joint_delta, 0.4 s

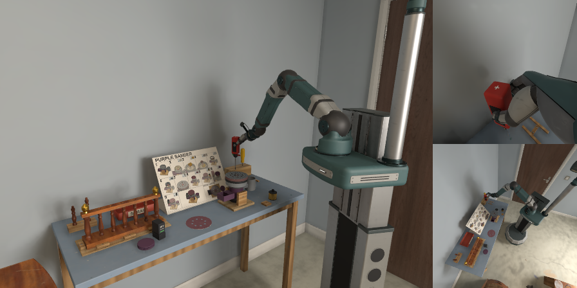R joints 76 54 92 -24 62, 267 -695 269, 64 -39 -66, -52 -85 0, 36, tips 15 21 124, 20 72 125, 4 71 125. Torso joints 819. Base. Camera 706 974 684, -18 -96 -23, -98 18 0

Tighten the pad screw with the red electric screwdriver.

R495463538498501485t505540484i500474491m501485495 B500500500
